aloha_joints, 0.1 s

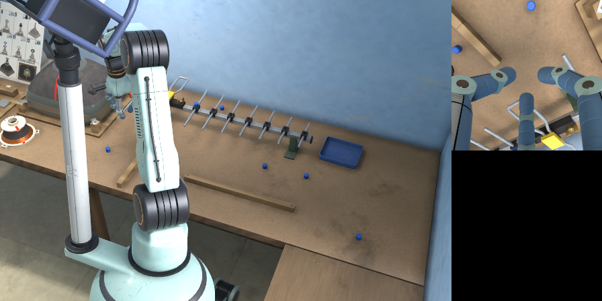R joints -46 17 96 -10 58 27, 344 347 873, 0 1 -100, 92 40 1, 28, tips 0 -22 147, 19 11 147, -19 11 146. Torso joints 110. Base. Camera -751 -471 1915, 68 28 -68, 38 -92 0
[-0.806, 0.299, 1.676, -0.179, 1.017, 0.475, 0.20, 0.000, -0.022, 0.147, 0.019, 0.011, 0.147, -0.019, 0.011, 0.146, 0.110, 0.000, 0.000, 0.000]

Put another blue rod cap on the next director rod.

[-0.903, 0.330, 1.721, -0.203, 0.959, 0.490, 0.20, 0.000, -0.022, 0.147, 0.020, 0.012, 0.147, -0.020, 0.012, 0.146, 0.110, 0.000, 0.000, 0.000]
